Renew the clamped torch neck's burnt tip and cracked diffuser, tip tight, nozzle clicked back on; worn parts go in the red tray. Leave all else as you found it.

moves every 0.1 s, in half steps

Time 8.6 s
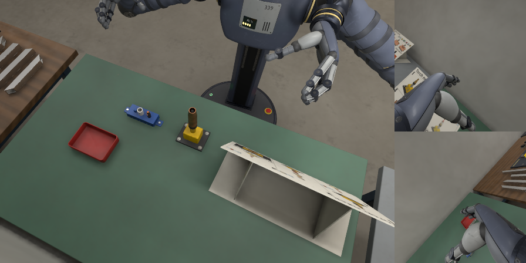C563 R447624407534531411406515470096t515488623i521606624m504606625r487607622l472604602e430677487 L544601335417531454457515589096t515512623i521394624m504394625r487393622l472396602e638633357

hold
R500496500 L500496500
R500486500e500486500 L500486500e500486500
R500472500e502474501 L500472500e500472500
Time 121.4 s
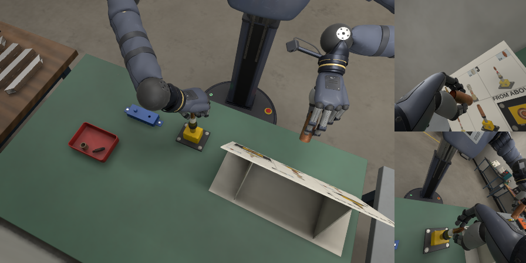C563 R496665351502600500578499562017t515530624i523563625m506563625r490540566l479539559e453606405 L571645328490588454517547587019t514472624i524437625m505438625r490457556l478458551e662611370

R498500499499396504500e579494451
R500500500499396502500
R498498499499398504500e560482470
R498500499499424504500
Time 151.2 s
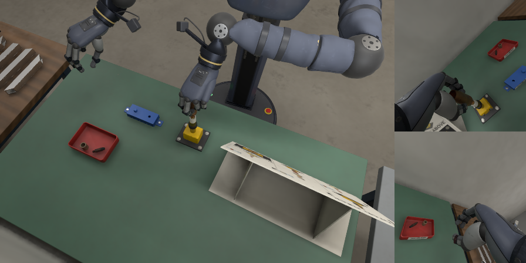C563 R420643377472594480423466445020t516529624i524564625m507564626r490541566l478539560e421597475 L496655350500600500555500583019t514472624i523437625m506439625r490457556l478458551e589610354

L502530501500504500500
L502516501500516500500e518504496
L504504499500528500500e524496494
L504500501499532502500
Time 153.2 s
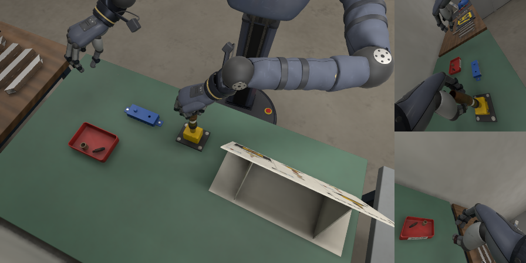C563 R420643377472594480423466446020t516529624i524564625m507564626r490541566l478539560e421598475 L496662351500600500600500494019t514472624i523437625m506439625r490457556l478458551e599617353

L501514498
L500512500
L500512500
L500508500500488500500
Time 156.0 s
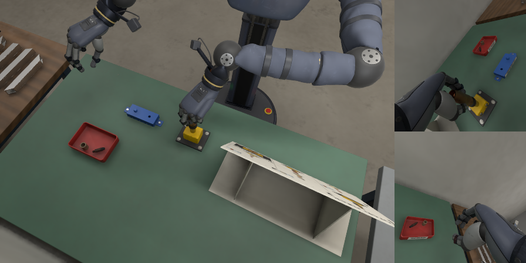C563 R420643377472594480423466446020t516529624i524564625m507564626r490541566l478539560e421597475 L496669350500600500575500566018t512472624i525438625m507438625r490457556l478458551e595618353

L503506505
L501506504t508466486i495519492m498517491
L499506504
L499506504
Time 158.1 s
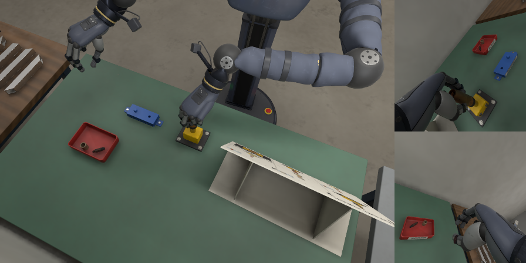C563 R421643377472594480424466446020t516529624i524564625m507564626r490541566l478539560e421598475 L496672350499600499575501566018t514472624i524438625m506439625r490457556l478458551e595619353

L499502504
L499496504
L499490504
hold
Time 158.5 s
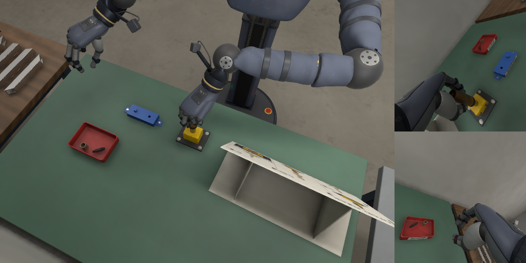C563 R420643377472594480423466445020t516529624i524564625m507564626r490541566l478539560e421598475 L496671350501600500575499566018t514472624i524438625m507439625r490457556l478458551e595619353

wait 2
Lt505481494i498511496m499509496
Lt500501500i500501500m500501500
Lt500502500i500499500m500499500
Lt500502500i500498500m500497500
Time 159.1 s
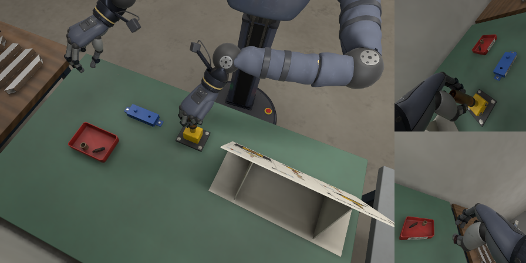C563 R420643377472594480423466446020t516529624i524564625m507564626r490541566l478539560e421598475 L496671350500600500575500566022t513474624i525436626m506438626r490457556l478458551e595619353

Lt501503499i500497499m500497499
Lt501506500i500492500m500491499r500501502l500501501
Li499493500m500490499r500503503l500500503
Lt501502501m500493500r500502506l500501503
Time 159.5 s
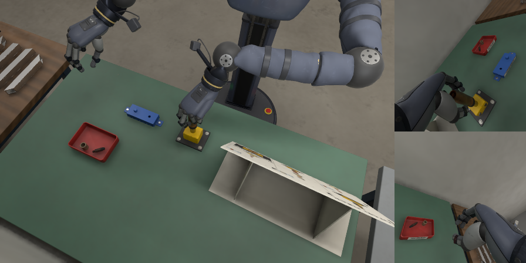C563 R420643377472594480423466446020t516529624i524564625m507564626r490541566l478539560e421598475 L496670350500600500575500566035t514479624i524429625m506429625r490459558l478459552e595618353

Lm500498500r500501504l501502506
Lm500501500r500500503
Lr500500502l500500503
Lr500500502l500500502
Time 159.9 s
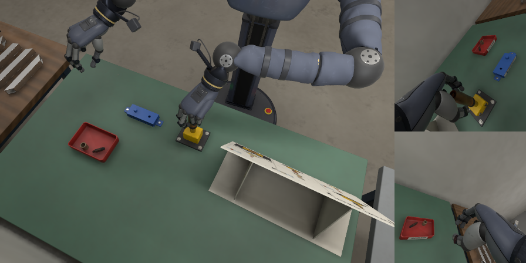C563 R420643377472594480423466446020t516529624i524564625m507564626r490541566l478539560e421598475 L496670350500600500575500566037t515479624i524428625m506427625r490460563l478460558e595618353

Lr500500502
Lr500500502
Lr500500502
L502482501
L502450501
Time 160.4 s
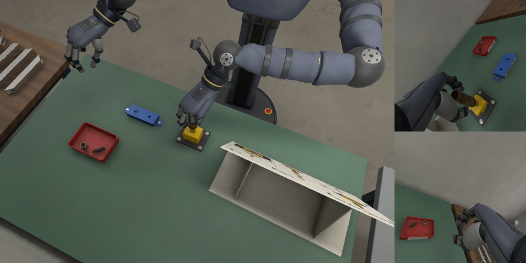C563 R420643377472594480423466446020t516529624i524564625m507564626r490541566l478539560e421598475 L496667350500600500575500566036t515479624i524428625m506427625r490460566l478461559e595618353

L502424499499500502500
L506412500498498501500e507452496
L523418498495490505500e522450494
L545436493489482511500
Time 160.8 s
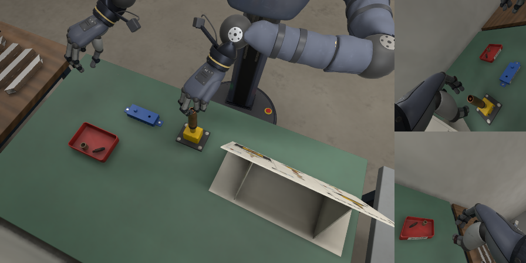C563 R420643377472594480423466445020t516529624i524564625m507564626r490541566l478539560e421597475 L499650350497600497571505570036t515479624i524428625m506427625r490460566l478461559e597608352

L561456489486478515500
L564466486484476514500
L561474487484476512500
L558478491484476512500
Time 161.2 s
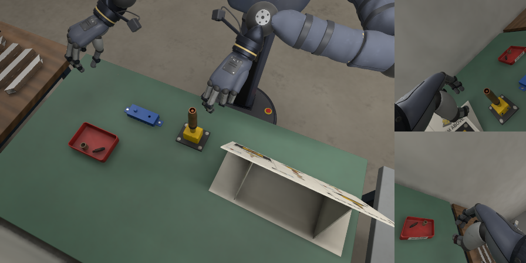C563 R421643377472594480423466445020t516529624i524564625m507564626r490541566l478539560e421598475 L513642346487598483556521580036t515479624i524428625m506427625r490460566l478461559e610606351

L550480492485478510500
L541486492486482507500e527494501
L526490495491488504500e516492500
L511496497e504492501
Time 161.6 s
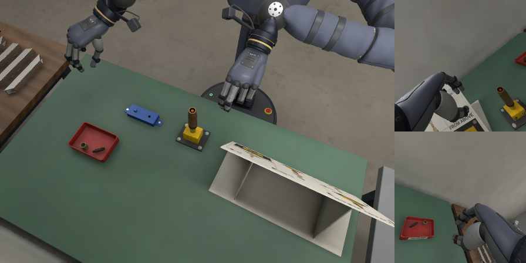C563 R420643377472594480423466446020t516529624i524564625m507564626r490541566l478539560e421597475 L520639344484595473545531583036t515479624i524428625m506427625r490460566l478461559e616605352

L502500501e500498500
hold
hold
hold
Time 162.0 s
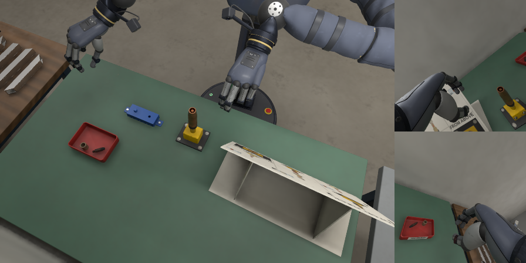C563 R420643377472594480423466446020t516529624i524564625m507564626r490541566l478539560e421598475 L520639345485595473545531584036t515479624i524428625m506427625r490460566l478461559e616605352

hold
hold
hold
hold
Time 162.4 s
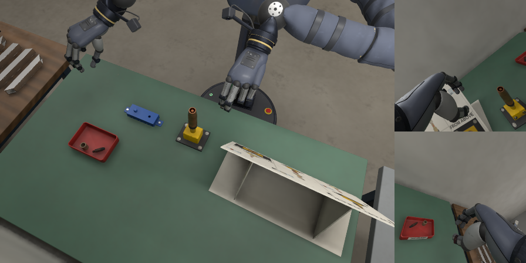C563 R420643377472594480423466446020t516529624i524564625m507564626r490541566l478539560e421598475 L520639345485595473545531584036t515479624i524428625m506427625r490460566l478461559e616605352

hold
hold
hold
hold
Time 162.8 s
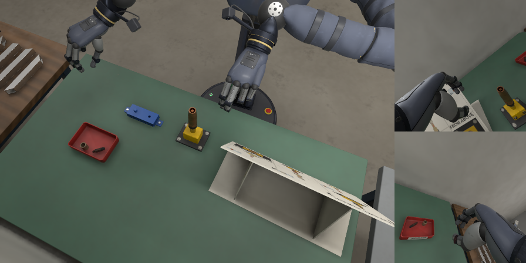C563 R420643377472594480423466446020t516529624i524564625m507564626r490541566l478539560e421598475 L520639345485595473545531584036t515479624i524428625m506427625r490460566l478461559e616605352

done
